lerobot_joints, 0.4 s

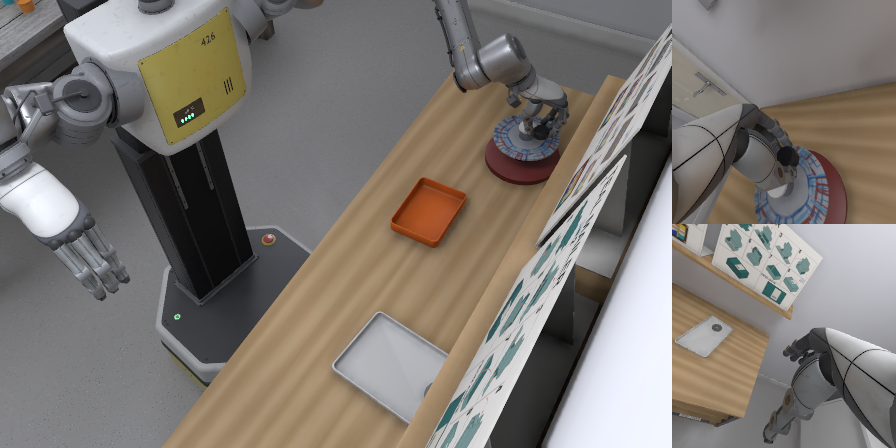R joints 58 116 -28 110 -71 76 -157, 443 -409 496, 0 0 -100, 100 0 0, 104, tips 9 -10 133, 25 112 135, 7 113 135, -11 113 131. L joints 38 80 -52 110 42 -78 96, 616 524 133, 0 0 -100, -66 -75 0, 26, tips 15 -30 134, 26 -72 135, 6 -73 136, -11 -66 131. Torso joints 730. Base. Camera 1070 -522 1187, -46 41 -78, 73 68 -7
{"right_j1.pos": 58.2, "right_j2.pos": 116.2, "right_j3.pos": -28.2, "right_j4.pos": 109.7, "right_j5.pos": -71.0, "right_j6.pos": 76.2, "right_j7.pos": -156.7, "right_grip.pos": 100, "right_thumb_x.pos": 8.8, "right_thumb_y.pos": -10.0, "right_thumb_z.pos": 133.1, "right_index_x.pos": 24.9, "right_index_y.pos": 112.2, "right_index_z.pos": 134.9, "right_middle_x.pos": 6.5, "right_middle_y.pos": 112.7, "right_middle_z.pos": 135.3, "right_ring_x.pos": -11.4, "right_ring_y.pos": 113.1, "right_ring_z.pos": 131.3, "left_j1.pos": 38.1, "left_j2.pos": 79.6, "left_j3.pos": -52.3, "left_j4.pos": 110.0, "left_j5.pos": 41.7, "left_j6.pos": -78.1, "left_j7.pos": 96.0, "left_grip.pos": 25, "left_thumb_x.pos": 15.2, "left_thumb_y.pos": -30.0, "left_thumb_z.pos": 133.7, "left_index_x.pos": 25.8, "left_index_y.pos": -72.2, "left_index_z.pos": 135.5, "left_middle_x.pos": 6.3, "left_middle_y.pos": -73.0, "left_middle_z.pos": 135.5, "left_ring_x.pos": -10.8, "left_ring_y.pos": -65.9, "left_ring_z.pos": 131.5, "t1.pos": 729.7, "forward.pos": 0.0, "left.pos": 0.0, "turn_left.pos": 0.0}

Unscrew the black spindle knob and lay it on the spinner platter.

{"right_j1.pos": 58.2, "right_j2.pos": 116.3, "right_j3.pos": -28.2, "right_j4.pos": 109.8, "right_j5.pos": -71.0, "right_j6.pos": 76.2, "right_j7.pos": -156.8, "right_grip.pos": 100, "right_thumb_x.pos": 8.8, "right_thumb_y.pos": -9.9, "right_thumb_z.pos": 133.1, "right_index_x.pos": 24.9, "right_index_y.pos": 112.2, "right_index_z.pos": 134.9, "right_middle_x.pos": 6.5, "right_middle_y.pos": 112.7, "right_middle_z.pos": 135.4, "right_ring_x.pos": -11.4, "right_ring_y.pos": 113.0, "right_ring_z.pos": 131.4, "left_j1.pos": 35.6, "left_j2.pos": 76.9, "left_j3.pos": -53.5, "left_j4.pos": 107.3, "left_j5.pos": 37.9, "left_j6.pos": -74.8, "left_j7.pos": 95.9, "left_grip.pos": 12, "left_thumb_x.pos": 14.2, "left_thumb_y.pos": -45.9, "left_thumb_z.pos": 128.8, "left_index_x.pos": 23.7, "left_index_y.pos": -61.2, "left_index_z.pos": 132.6, "left_middle_x.pos": 6.4, "left_middle_y.pos": -64.9, "left_middle_z.pos": 132.5, "left_ring_x.pos": -10.9, "left_ring_y.pos": -65.8, "left_ring_z.pos": 131.5, "t1.pos": 729.7, "forward.pos": 0.1, "left.pos": 0.0, "turn_left.pos": 0.0}
